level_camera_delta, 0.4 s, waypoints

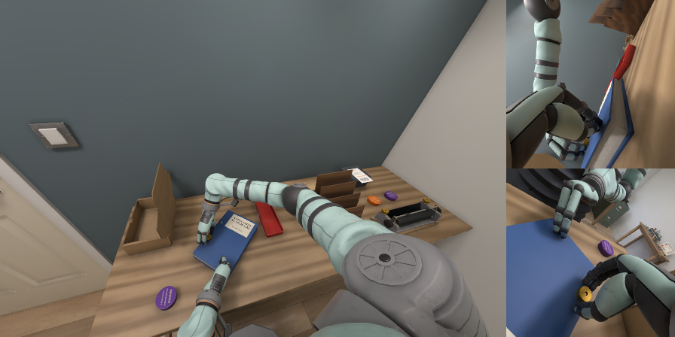R -138 600 346, 0 100 0, -40 0 -92, 27, tips 12 19 105, 20 59 105, 5 59 105. L -70 604 251, -14 72 68, -40 59 -70, 0, tips 10 -39 103, 18 -41 105, 3 -42 106. Base. Camera 645, 3 61 79, 100 -5 0

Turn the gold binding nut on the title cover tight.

R500500501500501500491t501505500i500497500m500495500 L499505500499500500500t503498500i499506498m501505497 B500500500
